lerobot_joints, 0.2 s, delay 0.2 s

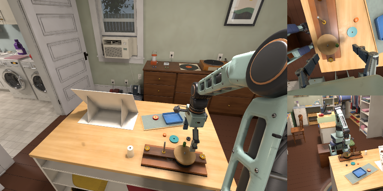R joints 37 22 26 110 -12 50 -91, 463 -117 147, 1 1 -100, 100 -8 1, 126. Torso joints 385. Base. Camera 9 131 684, 85 -4 -52, -4 -100 0
{"j1.pos": 36.7, "j2.pos": 22.1, "j3.pos": 25.7, "j4.pos": 109.7, "j5.pos": -11.5, "j6.pos": 50.5, "j7.pos": -90.7, "grip.pos": 92, "t1.pos": 384.8, "forward.pos": 0.0, "left.pos": 0.0, "turn_left.pos": 0.0}

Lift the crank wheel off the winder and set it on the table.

{"j1.pos": 35.2, "j2.pos": 19.8, "j3.pos": 24.3, "j4.pos": 117.2, "j5.pos": -10.5, "j6.pos": 45.3, "j7.pos": -82.6, "grip.pos": 91, "t1.pos": 384.8, "forward.pos": 0.1, "left.pos": 0.0, "turn_left.pos": 0.0}
